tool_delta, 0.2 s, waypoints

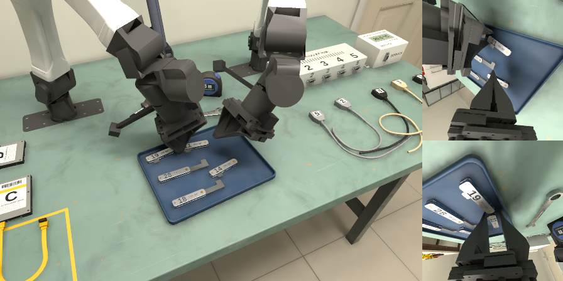R -74 495 477, 39 91 13, -28 -2 96, 26. L 16 443 466, -52 81 -26, 69 58 43, 0. Camera 1363, 1 71 71, 100 -1 0

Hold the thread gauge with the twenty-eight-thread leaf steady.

R500499494499501499500 L501498501498499500500
